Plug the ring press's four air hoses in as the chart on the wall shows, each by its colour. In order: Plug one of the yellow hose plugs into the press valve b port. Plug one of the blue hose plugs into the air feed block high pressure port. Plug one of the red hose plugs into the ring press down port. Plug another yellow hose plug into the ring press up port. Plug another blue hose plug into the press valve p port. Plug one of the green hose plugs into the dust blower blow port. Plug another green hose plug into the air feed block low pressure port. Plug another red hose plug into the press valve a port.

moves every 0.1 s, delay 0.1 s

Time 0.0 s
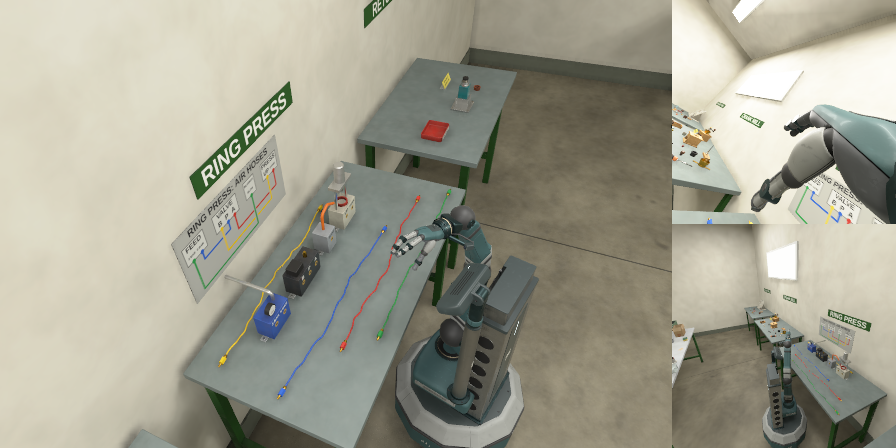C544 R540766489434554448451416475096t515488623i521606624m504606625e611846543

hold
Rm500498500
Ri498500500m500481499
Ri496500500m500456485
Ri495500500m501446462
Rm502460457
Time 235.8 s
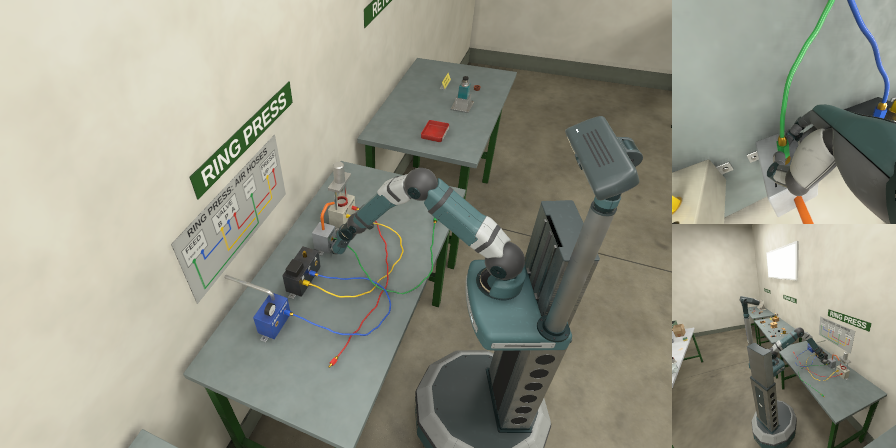C544 R480852595463545581469576443004t521533607i518559607m506546562e554737538

Rt501526482i506476482
hold
hold
hold
R500499504
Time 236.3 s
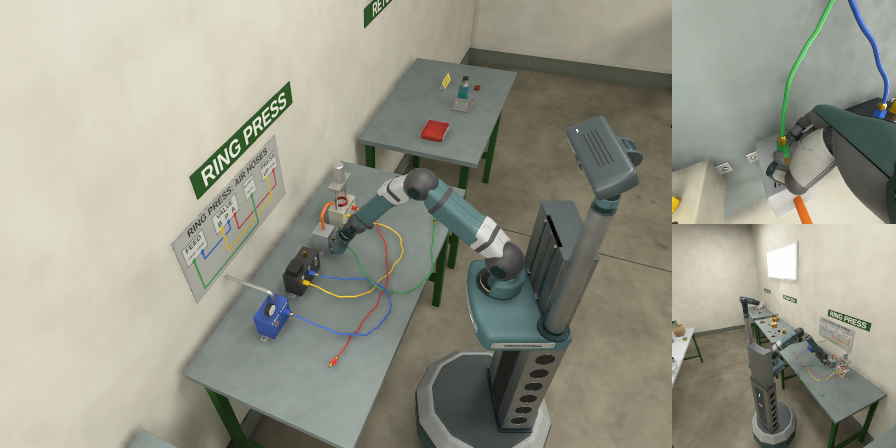C544 R480851595463545581469576443004t522534607i518559607m506546562e554737538

R500498505
R498498506500501501500
R496498506
hold
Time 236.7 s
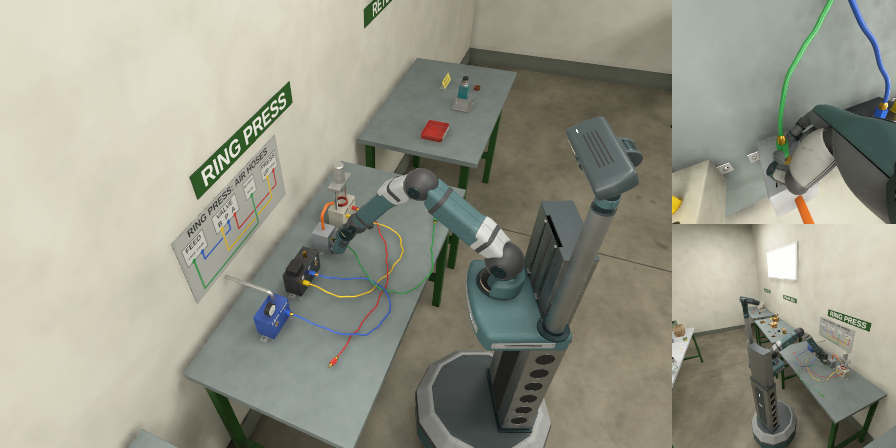C544 R480852596463545581469576443004t522534607i518560608m506546562e554737538

hold
hold
hold
Rt499525483i506475481
hold
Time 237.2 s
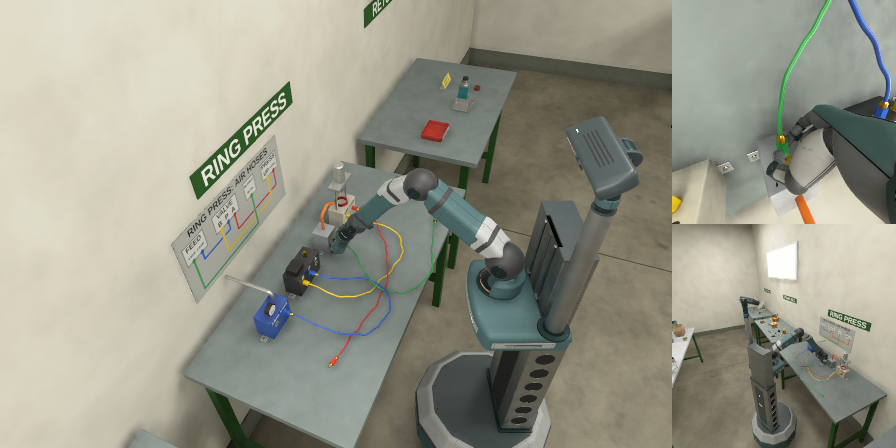C544 R480852596463545581468576443003t522534606i518560608m506546562e554737538

hold
R497496505
R497495506
R496495506
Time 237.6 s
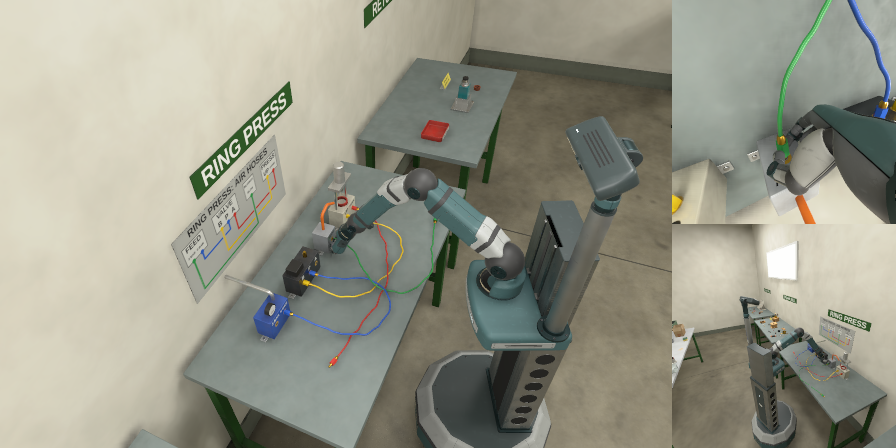C544 R480851596463545581469576443003t521534606i518560608m506546562e554737538

R495496506
hold
hold
Rt501523484i506474479
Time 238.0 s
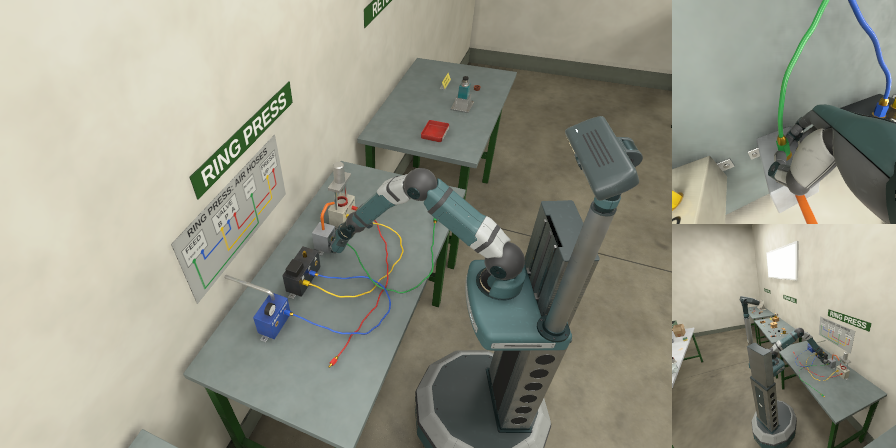C544 R480851597463545581468576444002t520536606i518560608m506546562e554737539

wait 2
R499499501t500512493i503485491
R500500499t500500501i500499500
Rt500498500i500502500
Rt500496500i500504500
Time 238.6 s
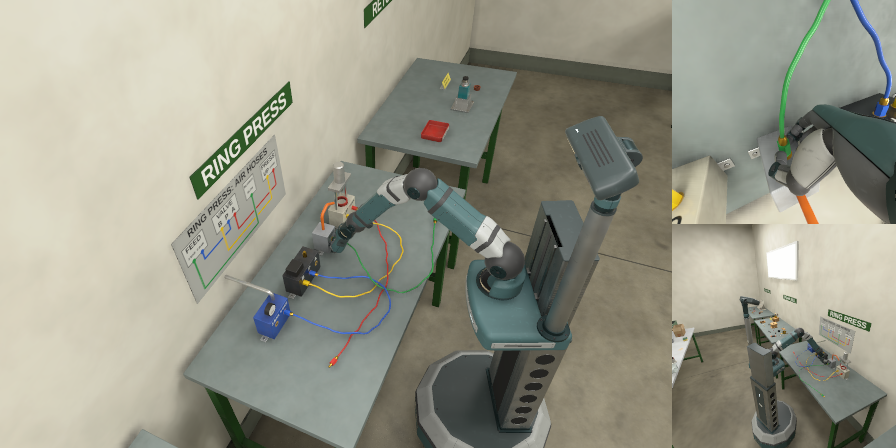C544 R480851597463545582468576444003t519535606i518560608m506546562e554737539

Rt499493500i499507499m500499503
R501500500500499499500m500498507
R505501496501498499500t498496501m500498507
R509501492502496499500i500501500m500499507
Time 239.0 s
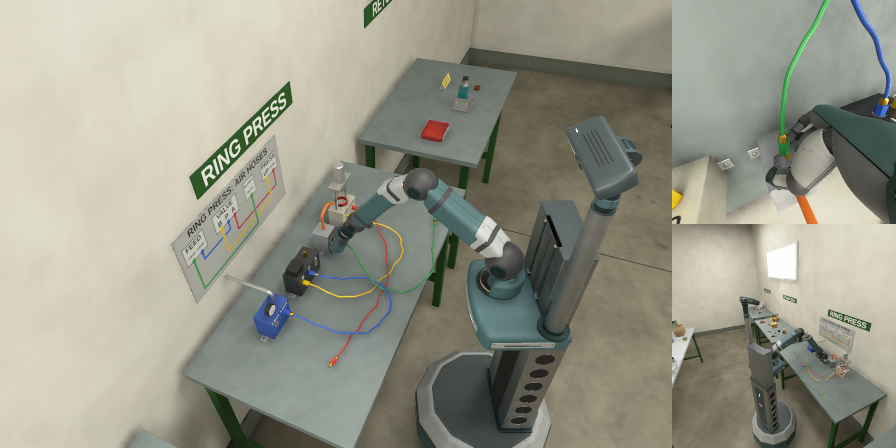C544 R480851597463545581468576444012t519528606i517567608m506544565e554737539

R512501490502496498500i500499500m500500505
R511501491502496498500m500500504
R507501495502497499500
hold
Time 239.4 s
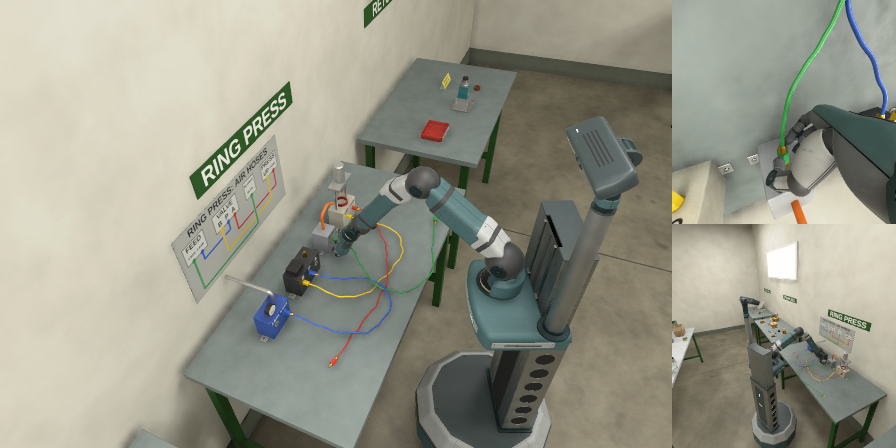C544 R484851593460543581473578444013t517527607i517567608m506543573e555735537

R501500500
hold
R500500500
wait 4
R500499500496503499500
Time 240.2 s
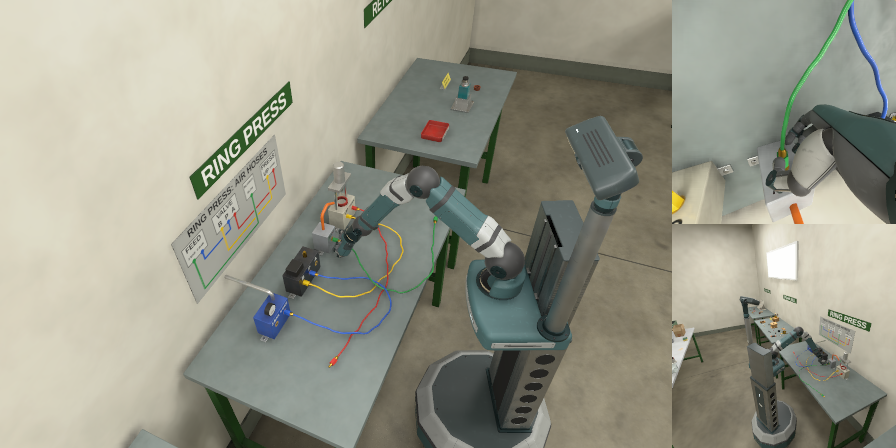C544 R484851593459543580474579445013t517527607i517567608m506543574e555734537

R500499500493506497500
R500499500492508497500
R500500500493507497500
R500500500496504498500
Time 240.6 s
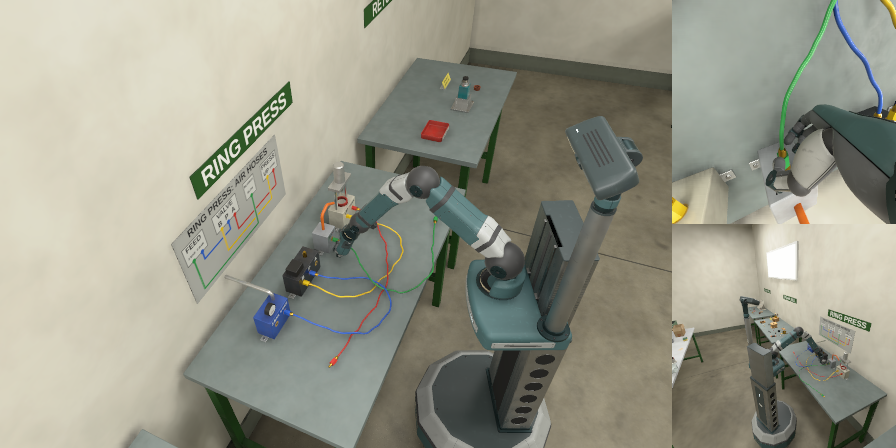C544 R485851593466550580472576441013t517527607i517567608m506543574e555735537

hold
hold
Rt500505500i500495500
hold
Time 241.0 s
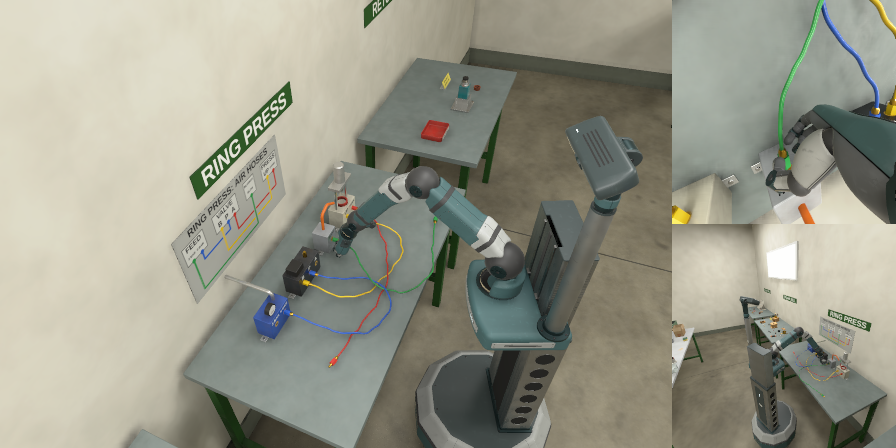C544 R485852593469553579472574439013t517527607i517567608m506543574e555735537

Ri500495500
Ri500495500
Rt500501500i500495500
Rt500502500i500495500
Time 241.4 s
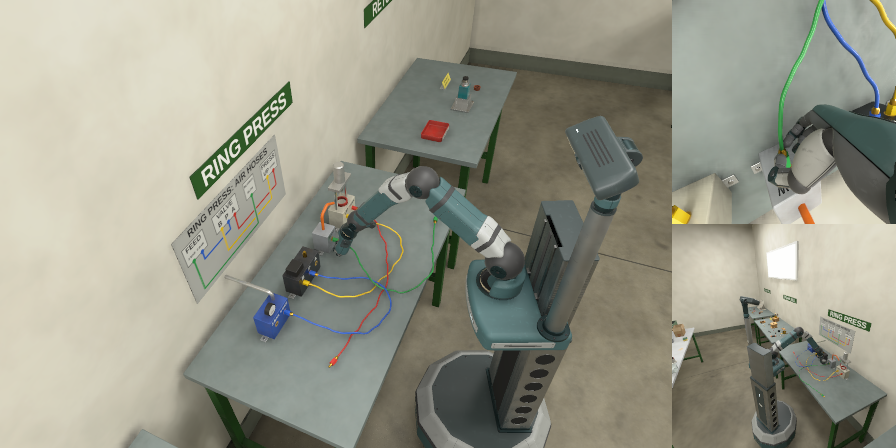C544 R485852593469553579472574439005t517532607i518561608m506543574e555735537

Rt501503500i501495500
Rt500499500i500497500
Rt501509494i502491494m500500499
Rt502520488i504483487m500500497
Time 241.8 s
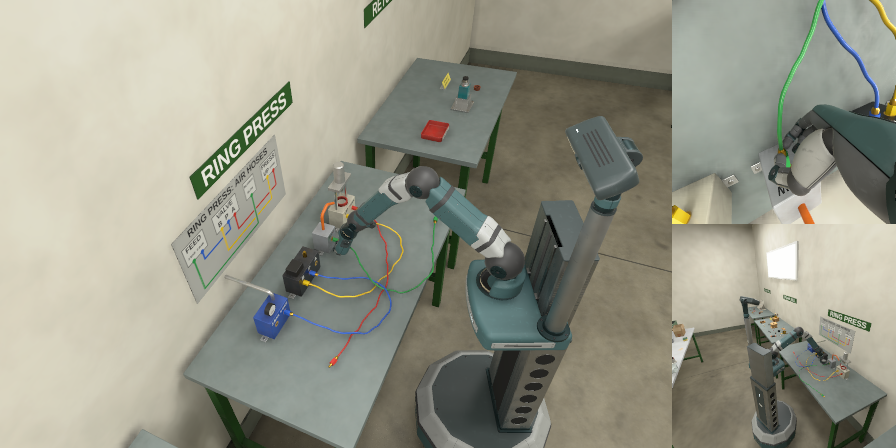C544 R485852593469553579472574439003t517532607i518557609m506543574e555735537

Rt504527481i506477481m500500497
R500500500m500500497
Rt504529479i506475480m500500497
Rm500500497
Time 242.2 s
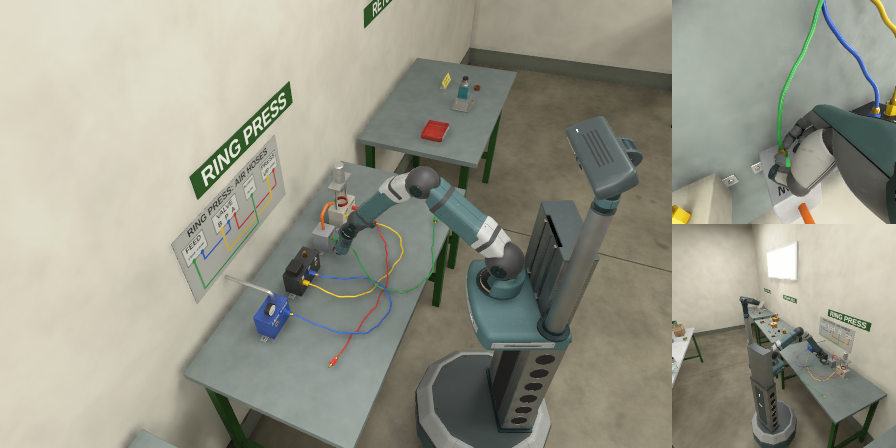C544 R485852593469553579471574439002t519533608i519556608m506543570e555735537

Rt503529477i506476481m500500497
hold
Rt502530475i506478482m500500497
hold
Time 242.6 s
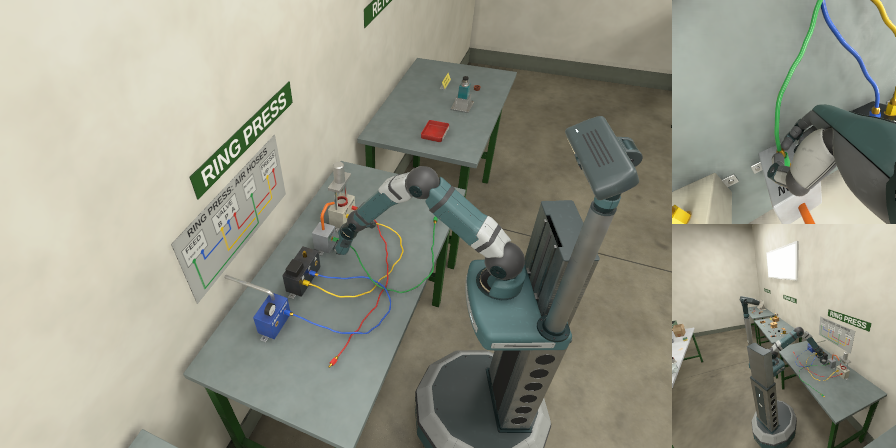C544 R485852593469553579472574439002t520532609i519555607m506543567e555735537

hold
R499500501m500501498
R498500501
R497499502
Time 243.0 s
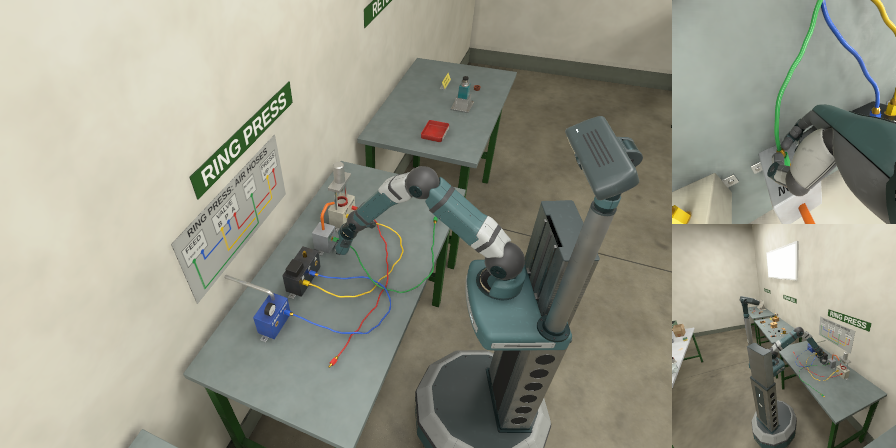C544 R485852593469553579472574439002t520533609i519555607m506544564e555735538

R496499502i505478484m500501499
hold
Rt501531475i506475482
hold
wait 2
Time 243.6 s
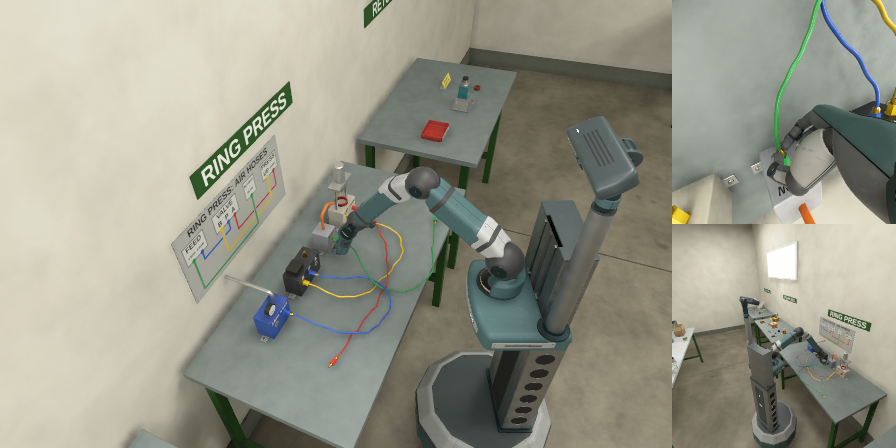C544 R484852593469553579472574439002t521532609i519555607m506545563e555735538

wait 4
R495496503
R494494504
R493494505
R493496506
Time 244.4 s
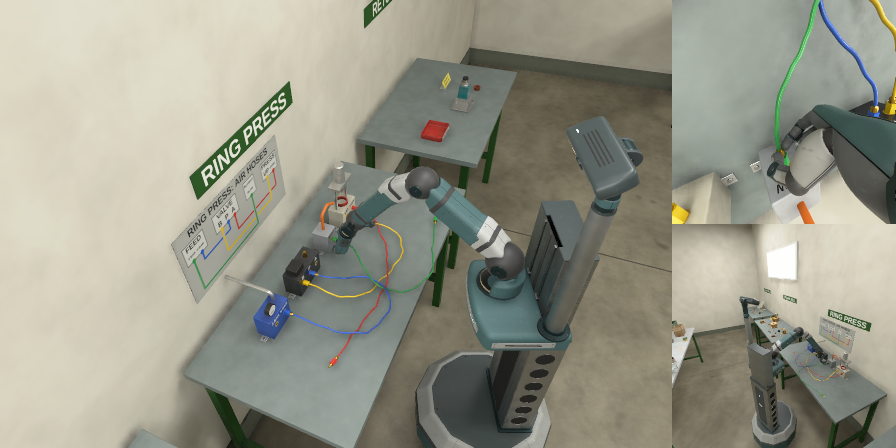C544 R484851593470554579472574439002t521533609i519555607m506545563e555735537

R493496506500501501500
hold
hold
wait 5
R492496507501500501500
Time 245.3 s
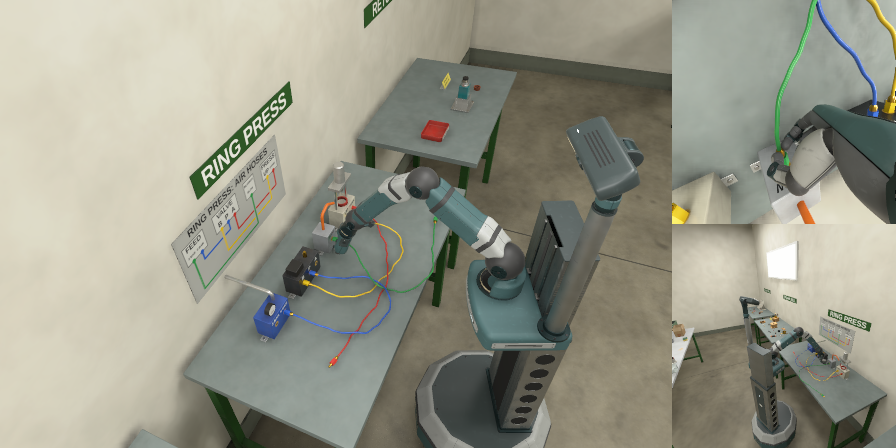C544 R484851593470554579472574438002t521533609i519555607m506545563e555735538

R492495508
R491495509
R490495509
R490495509
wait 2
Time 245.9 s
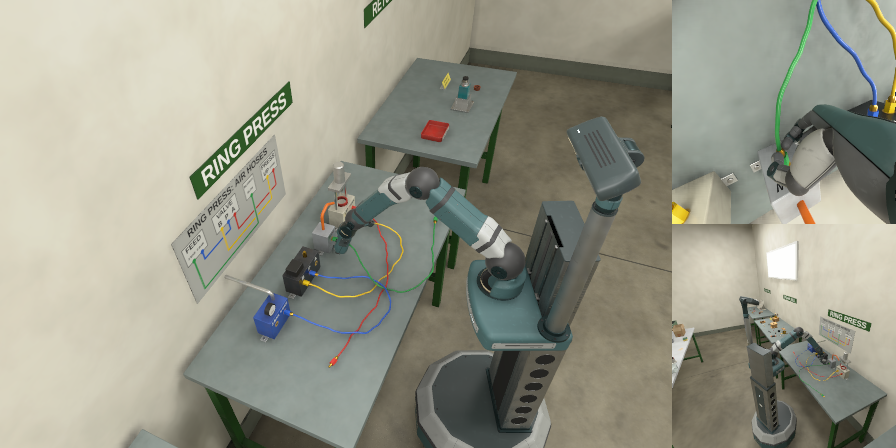C544 R484851593470554578473574438002t521533609i519555606m506545563e555736538

R490495509
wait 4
R488495510
R487494511
R487494512
hold
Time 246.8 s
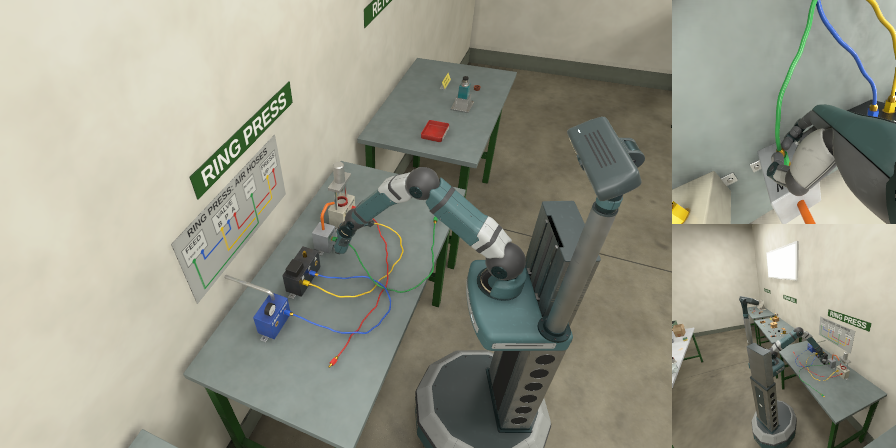C544 R484851593470555578473574438002t521533609i519555606m506545563e555736538

hold
R488495511
R489495512
R489494511
R488493510
R488494510
R487495509
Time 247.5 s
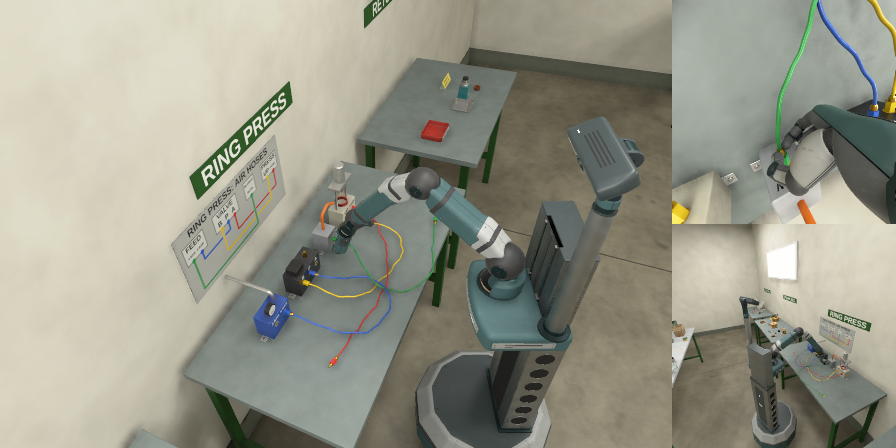C544 R484851594470554578473574438002t521533609i519555606m506545563e555736538

R488495510
R488496510
R488495511
hold
hold
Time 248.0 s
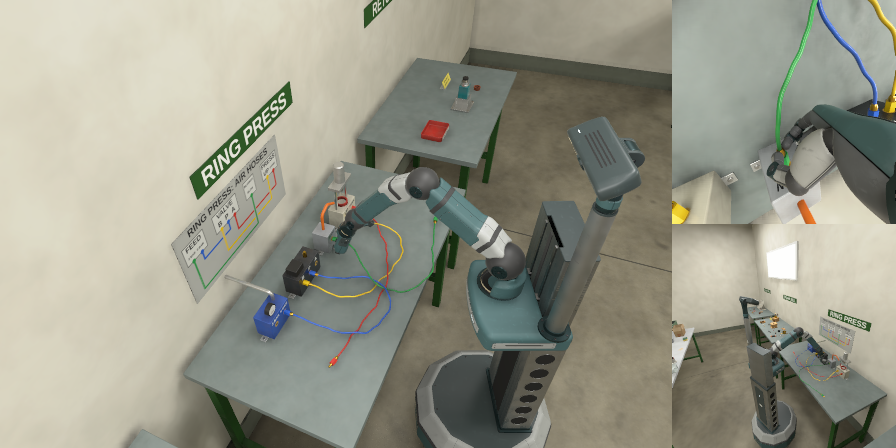C544 R484851594470554578473574438002t521533609i519555605m506545563e555736538

R491496508
R494498506
R497501504
R500504502
R500504502
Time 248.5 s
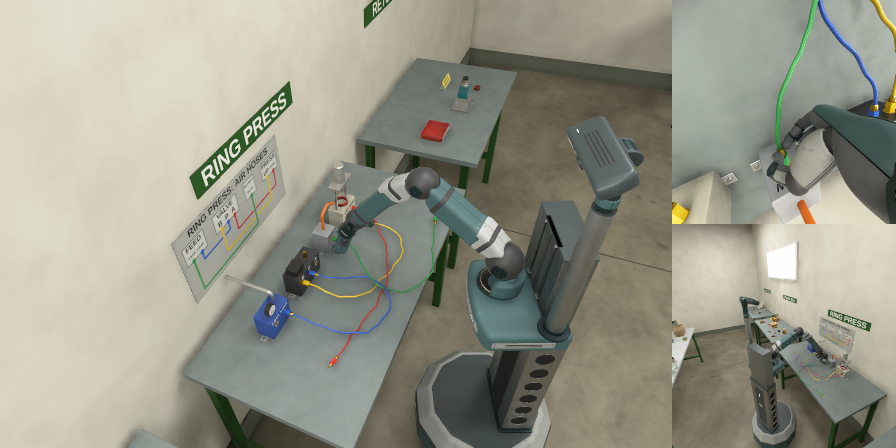C544 R484851593470554579472574439002t521533609i519555606m506545563e555735538

hold
hold
hold
hold
R498496504
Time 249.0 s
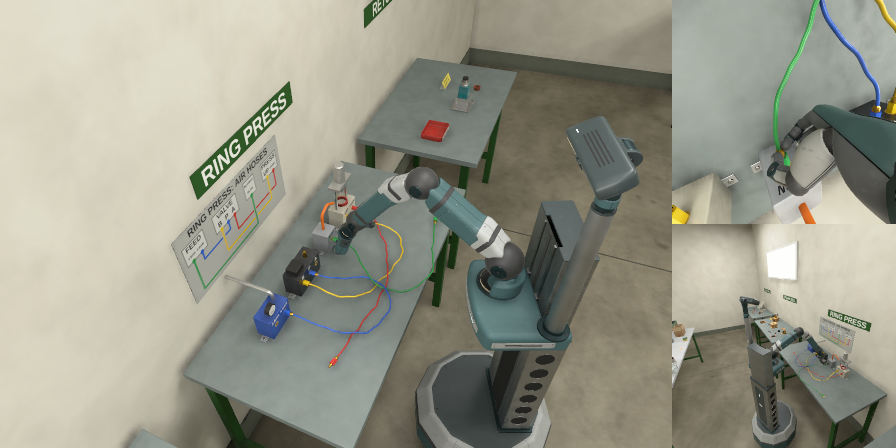C544 R484852593470553579471574439002t521532609i519555607m506545563e555736538

R497492505
R495492506
R493493506
R493493506
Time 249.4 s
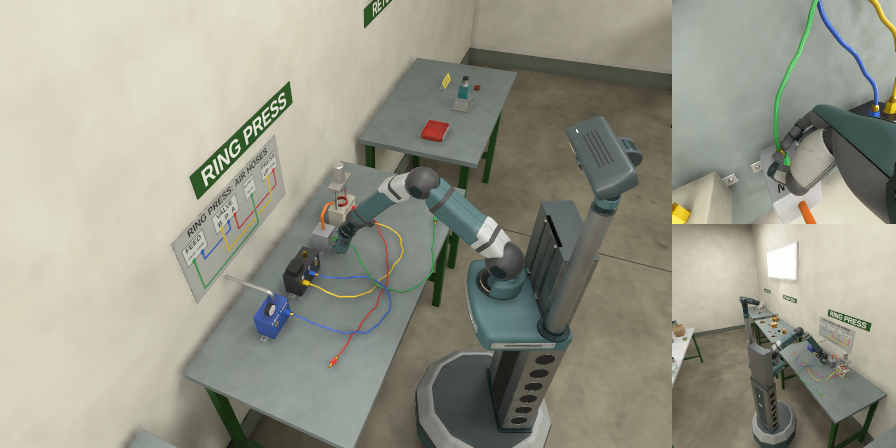C544 R484851594470554579472574439002t521533609i519555607m506545563e555735538

hold
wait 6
R493493508
R492492508
R490492509
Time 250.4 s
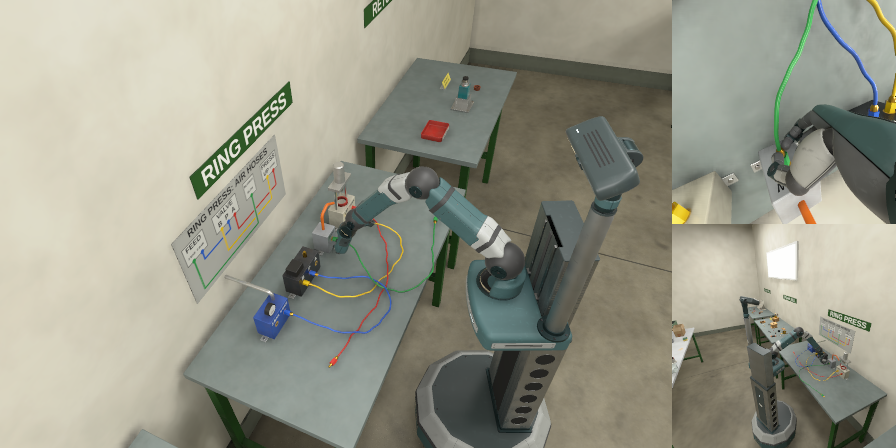C544 R484851594470554578473574438002t521533609i519555607m506545563e555735538

hold
R489492509
hold
hold
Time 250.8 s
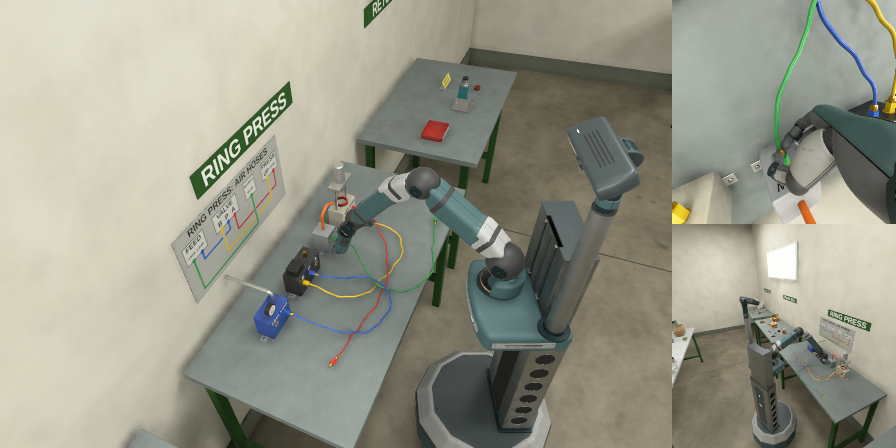C544 R484851594471555578473574438002t521533609i519555607m506545563e555735538

R490492509
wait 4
R488492510
R487491511
hold
R487491511
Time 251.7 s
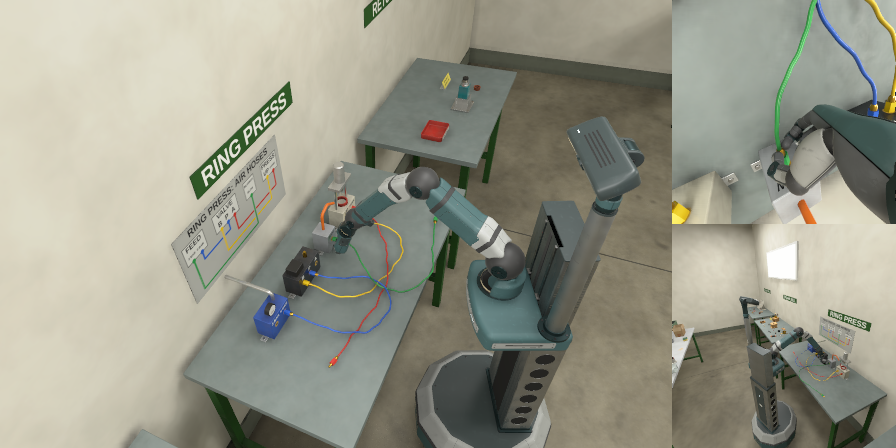C544 R484851594471555578473574438002t521533609i519556606m506545563e555736538

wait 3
R488491511
hold
R487490510
R487491509
hold
R487492509
R488493510
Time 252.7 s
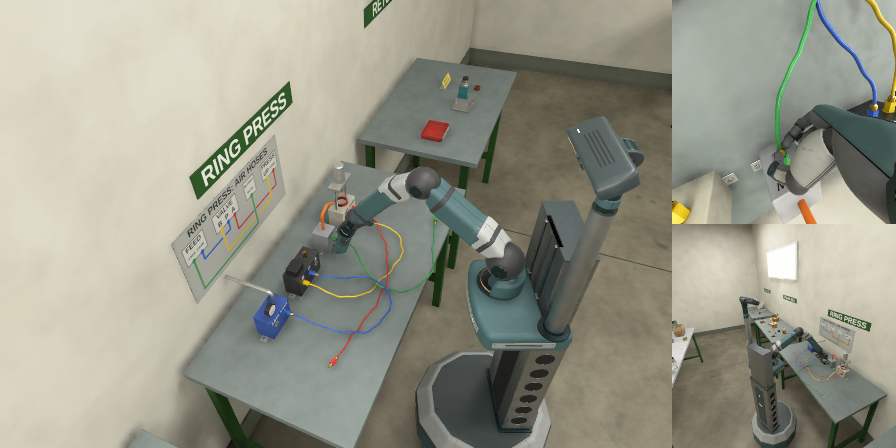C544 R484851594471555578473574438002t521534609i519556606m506545563e555736538

R488492510
hold
hold
R491494508
R494496506
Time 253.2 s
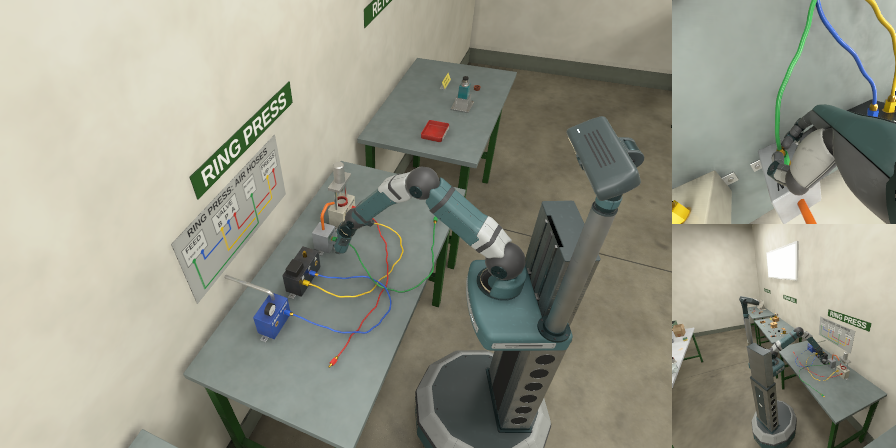C544 R484851594470555578473574438002t521534609i519556606m506545563e555736538

R497501504
R499504502
R499505502
R499503502
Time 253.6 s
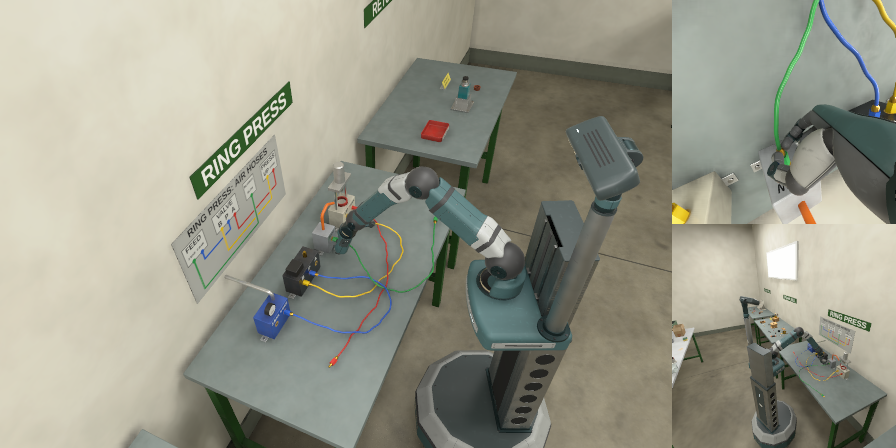C544 R484852594470553579472574439002t521533609i519555607m506545563e555735538

hold
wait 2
R499501501t500518489i503485492
R499502500t501500500i500499500
R500502500t500498500i500502500
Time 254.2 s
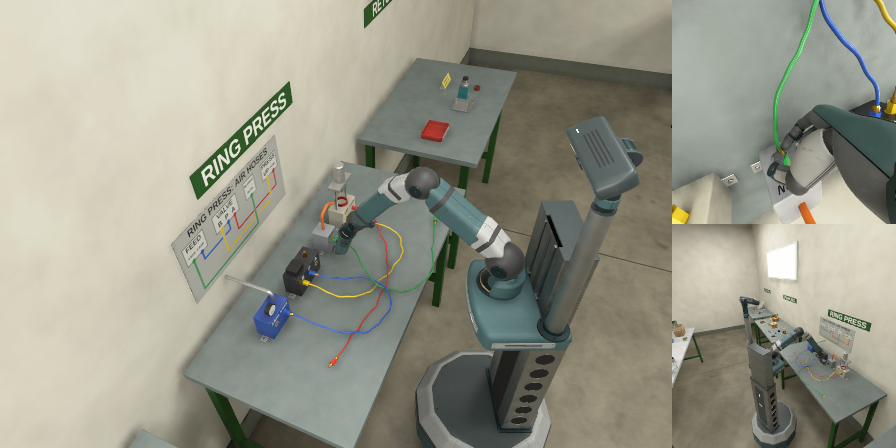C544 R484852593470553579471574439002t521533610i519555607m506545563e555736538

R500501500t500496500i499504500
Rt499491498i499511500m500499503
Rt498492499i499511500m500499506
Rt497497498m500500506
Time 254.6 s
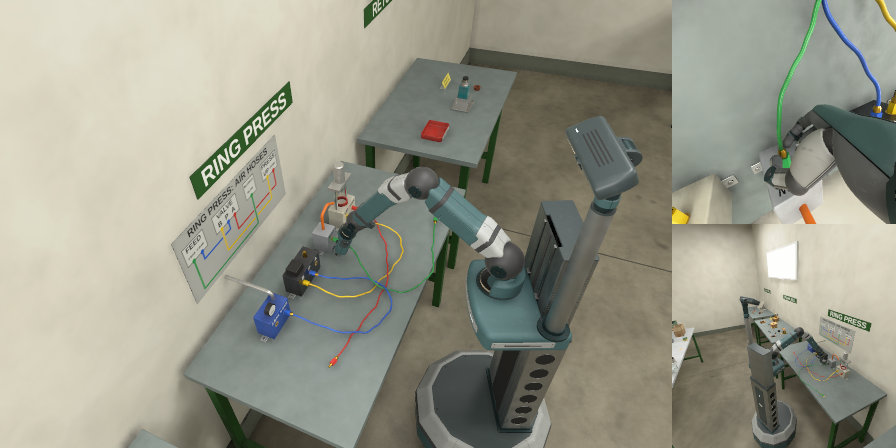C544 R484852593470553579471574439012t521526609i518563607m506544564e555736538

Rt497501498i499502500m500500506
Rt498503499m500500505
Rt499502499i500500501m500499504
hold
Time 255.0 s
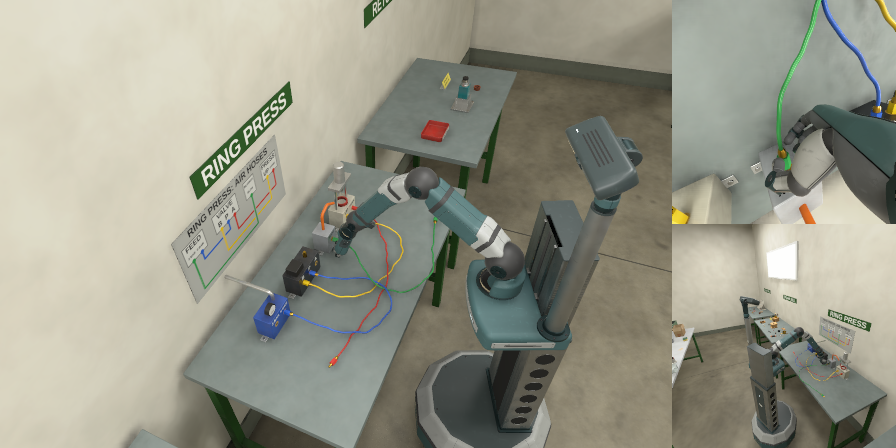C544 R484852593470553579471574439014t517526607i517567607m506544572e555736538

R501498499m500500502
R502497499501499500500t500504500i500495500
hold
Rt501504500i501495500
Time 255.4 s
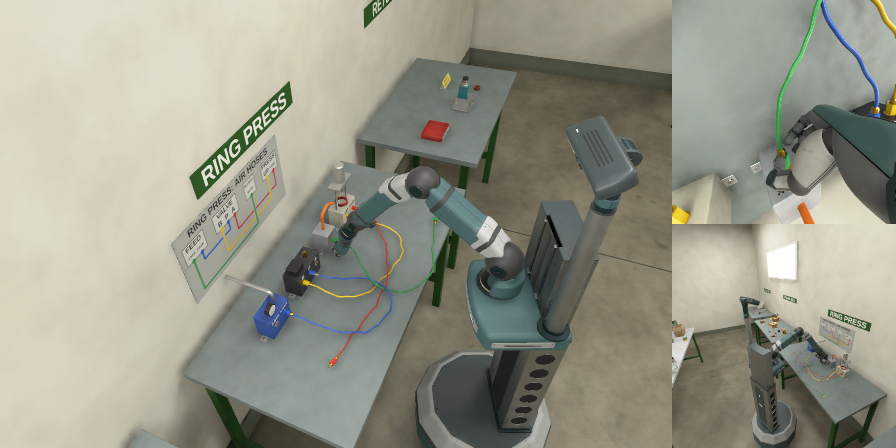C544 R484851593469553579472574439011t517528607i517565608m506544574e555735537

Ri501495500
Rt500502500i501495500
Rt500502500i501495500
Rt499503500i500495500
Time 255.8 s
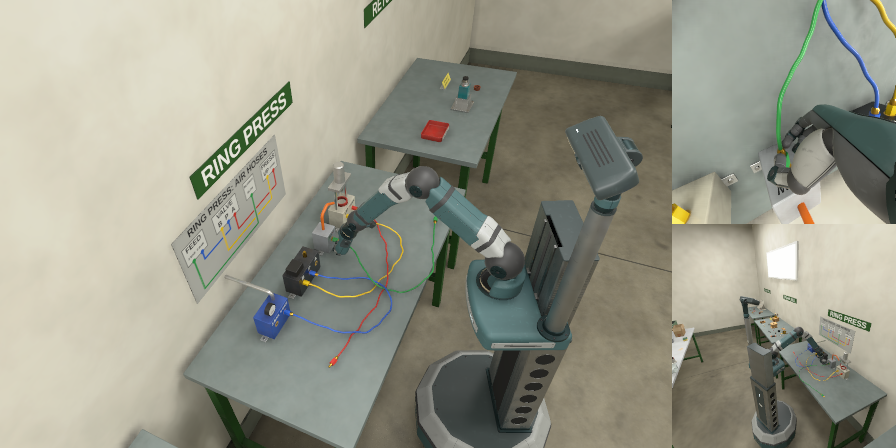C544 R484851593469553579472574439004t518532607i519559608m506544574e555735537

Rt500503500i500497500
Rt500501500i500499500
Rt501509495i502490494m500500498
Rt502519488i504481486m500500497
Rt504526481i506475479m500500497
Rm500500497
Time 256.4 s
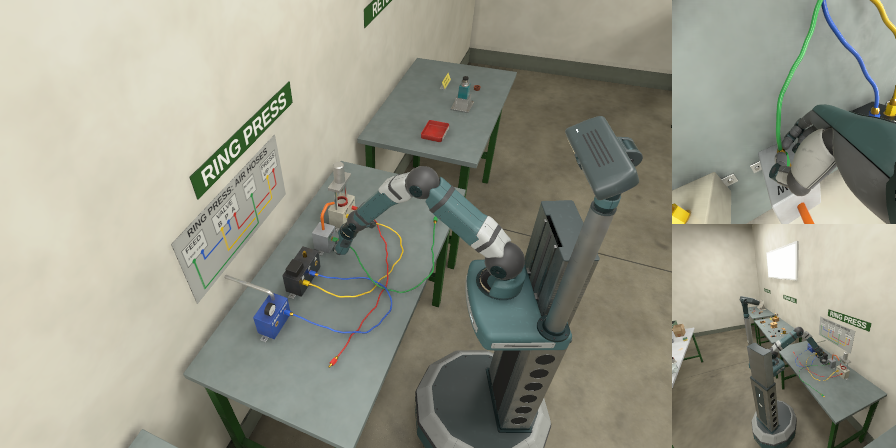C544 R484851593469553579472574439001t518534607i519556608m506544573e555735537

Rt504527480i506474478m500500497
Rm500500497
Rm500500497
hold
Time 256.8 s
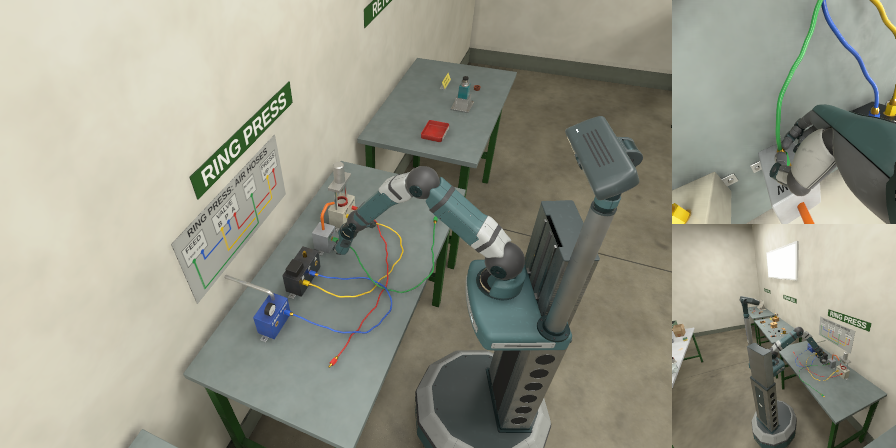C544 R485851593469553579472574439000t518535607i519557609m507544569e555735537

Rm500500497
hold
Rm500500497
hold
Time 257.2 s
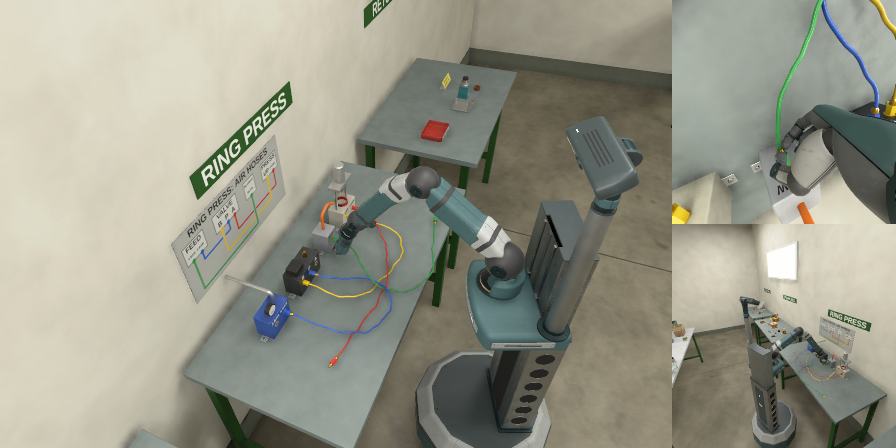C544 R485851593469553579472574439000t518535607i519557609m507544565e555735537

R499500501
R498499502m500501499
R497497503
R496496504
R496496504
hold
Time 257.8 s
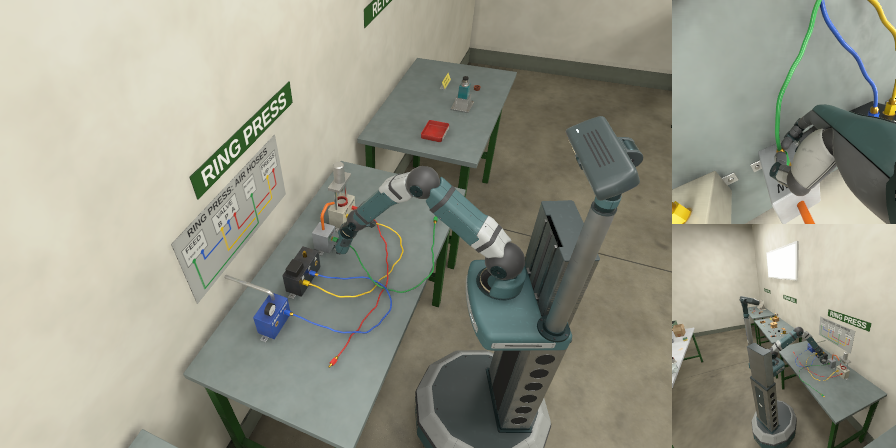C544 R485851593469553579472574439001t518535607i519557609m507545563e555735537

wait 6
R495498504
R494498505
R493497506
R492497506
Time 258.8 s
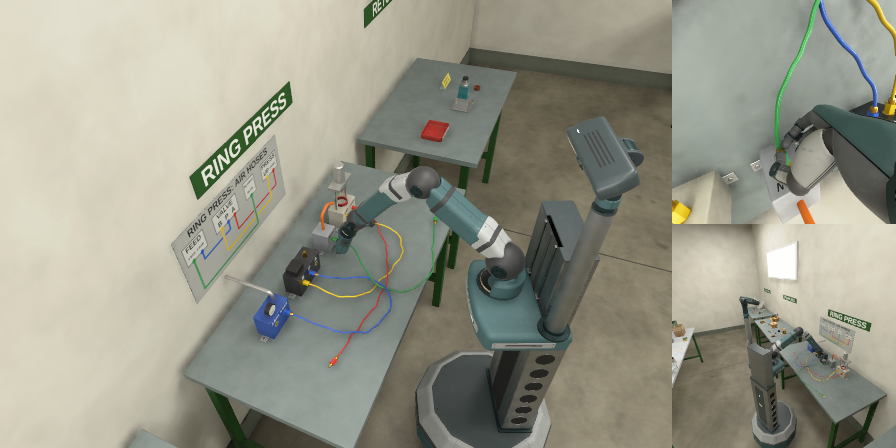C544 R484851593469553579472574439001t519535607i519557608m507545563e555735537

R491497507
hold
hold
R491498507
R490498508
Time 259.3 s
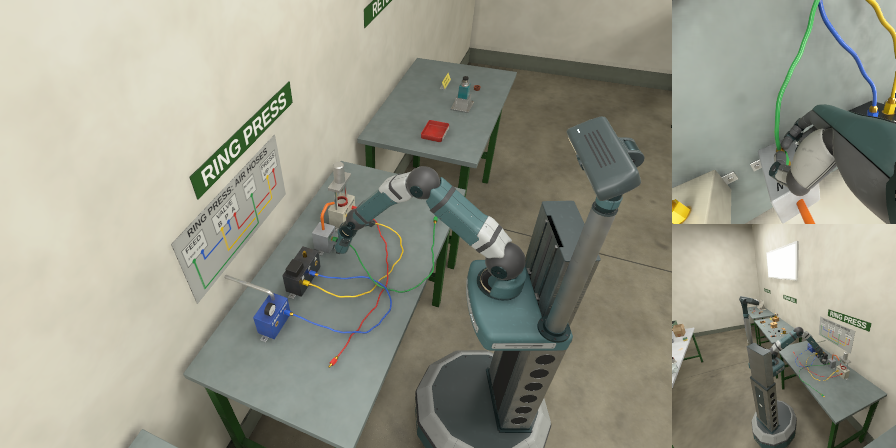C544 R484850593469554579473574439001t519535607i519556608m507545563e555735538

R489498508
R488497509
hold
Ri506474481
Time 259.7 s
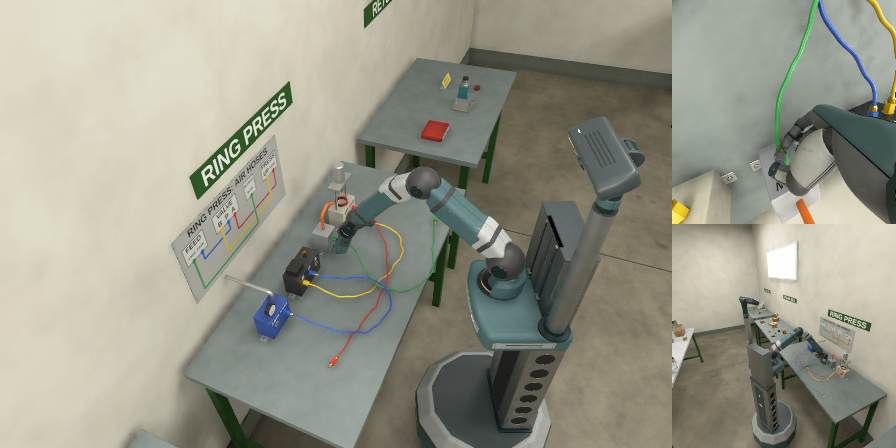C544 R484850593469554579473574439001t520535607i519556607m507545563e555735538

hold
hold
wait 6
R488498510
R487498511
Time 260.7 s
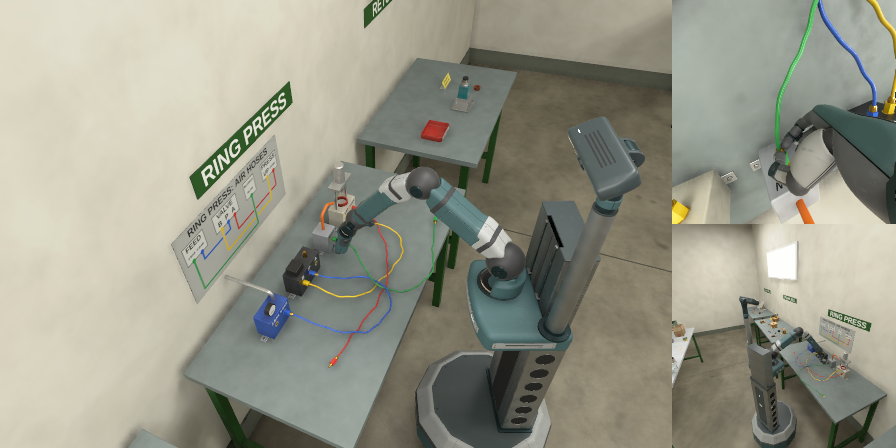C544 R484850593469554579473574439001t520534607i519556607m507545563e555735538

hold
hold
hold
R490496510
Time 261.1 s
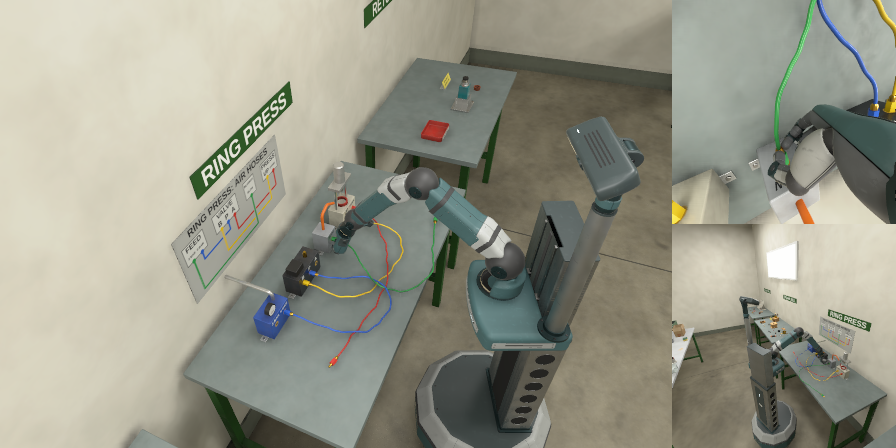C544 R483851594469554579473574439001t520534607i519556607m507545563e554736538

hold
R491496509
R494498508
R497499505
R500501503
